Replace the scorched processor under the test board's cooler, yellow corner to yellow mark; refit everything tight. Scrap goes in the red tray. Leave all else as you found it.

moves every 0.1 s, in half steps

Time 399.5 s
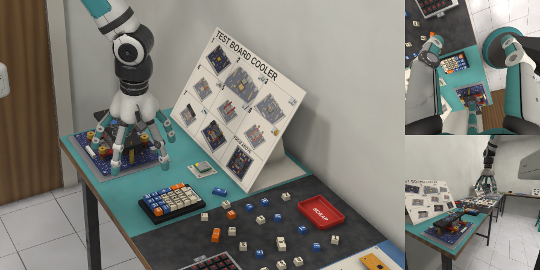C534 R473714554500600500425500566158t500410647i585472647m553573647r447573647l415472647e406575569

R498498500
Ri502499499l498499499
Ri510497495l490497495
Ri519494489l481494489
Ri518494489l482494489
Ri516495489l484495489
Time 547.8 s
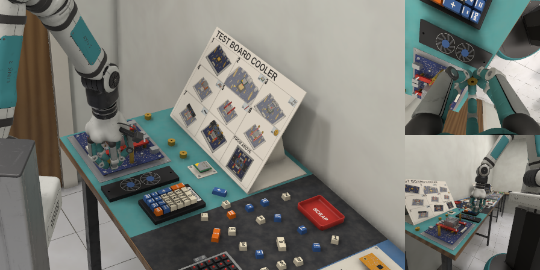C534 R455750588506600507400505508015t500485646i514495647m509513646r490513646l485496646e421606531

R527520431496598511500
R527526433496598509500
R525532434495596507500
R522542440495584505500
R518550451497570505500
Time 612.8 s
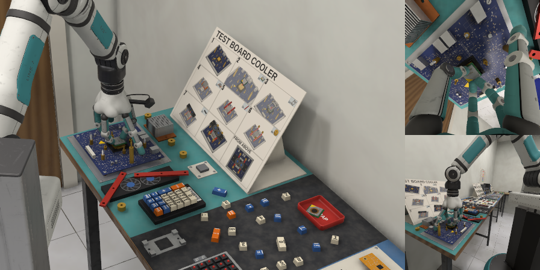C534 R451759632500600500414500449017t500476647i600467640m507511647r494511647l411471645e427625563

hold
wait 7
R502502500500502502500
R502504500501504504500
R502504500
R502504498
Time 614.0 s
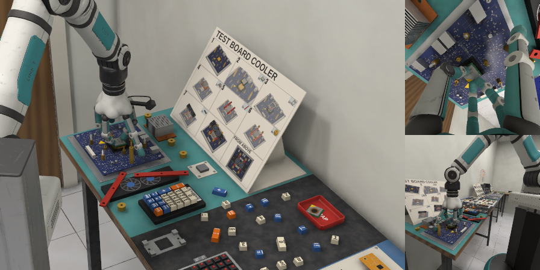C534 R451760632498600500413499451017t500476647i600467640m507511647r494511647l411471645e428626564

R500504498
R500504498
hold
hold
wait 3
R502500498
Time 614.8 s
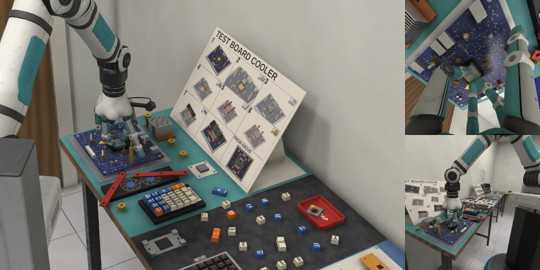C534 R451761632498600500413499451017t500476647i600467640m507511647r494511647l411471645e428626564

hold
hold
Rt500507497i501500499m497495497r502495497l498499499
Rt500502498i504499497m502502499r497502498l491497495
Rt500498499i508498494m507509499r492509499l483494490
Rt500496500i509497493m509511500r491511500l484495490
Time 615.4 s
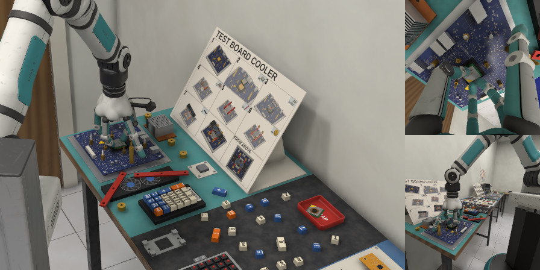C534 R452762632498600500413499451020t500477646i601467639m509513646r491513646l403468640e428627564

Rt500495501r492510501l488496492
Rl491497493
Rt500499500i504499497r498502500l494498495
hold
Ri504499496
